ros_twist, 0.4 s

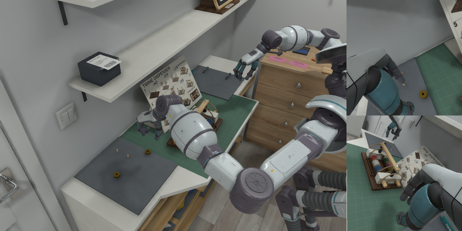R 624 -2 213, 7 16 -98, 41 89 18, 28, tips 21 34 153, 30 82 155, 6 82 154. L 671 666 161, -1 0 -100, -93 -37 1, 31, tips 21 -22 153, 22 -93 155, 8 -54 92. Base. Camera -92 1229 1034, 57 -53 -63, -69 -73 -1

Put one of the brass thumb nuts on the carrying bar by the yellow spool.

right_twist: {linear: {x: 0.000, y: 0.000, z: 0.000}, angular: {x: 0.00, y: 0.00, z: 0.00}}
right_gripper: {position: 0.028}
right_thumb: {thumb_x: 0.000, thumb_y: 0.000, thumb_z: 0.000}
right_index: {index_x: 0.000, index_y: 0.000, index_z: 0.000}
right_middle: {middle_x: 0.000, middle_y: 0.000, middle_z: 0.000}
left_twist: {linear: {x: 0.025, y: 0.221, z: -0.088}, angular: {x: 0.00, y: 0.00, z: 0.04}}
left_gripper: {position: 0.028}
left_thumb: {thumb_x: 0.000, thumb_y: -0.004, thumb_z: 0.000}
left_index: {index_x: 0.001, index_y: 0.003, index_z: 0.000}
left_middle: {middle_x: 0.000, middle_y: 0.000, middle_z: 0.002}
cmd_vel: {linear: {x: 0.000, y: 0.000}, angular: {z: 0.000}}
